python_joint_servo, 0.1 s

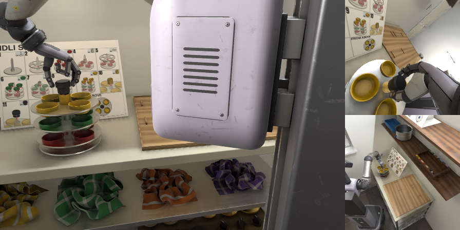R joints 127 1 -2 69 157 87 -35, 507 -247 187, 0 0 -100, -77 -64 0, 41, tips 12 12 105, 21 66 106, 5 66 106, -8 36 47. Torso joints 796. Base. Camera -21 400 384, 28 -89 -35, -95 -30 0
arm.servo_j([2.220, 0.015, -0.034, 1.208, 2.747, 1.527, -0.605])
arm.gripper.move(0.041)
arm.move_thumb(0.012, 0.012, 0.105)
arm.move_index(0.021, 0.066, 0.106)
arm.move_middle(0.005, 0.066, 0.106)
arm.move_ring(-0.008, 0.036, 0.047)
torso.move(0.796)
base.move(0.000, 0.000, 0.000)

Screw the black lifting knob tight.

arm.servo_j([2.386, 0.026, 0.058, 1.523, 2.424, 1.215, -0.861])
arm.gripper.move(0.055)
arm.move_thumb(0.012, 0.006, 0.105)
arm.move_index(0.020, 0.073, 0.106)
arm.move_middle(0.005, 0.074, 0.106)
arm.move_ring(-0.008, 0.035, 0.052)
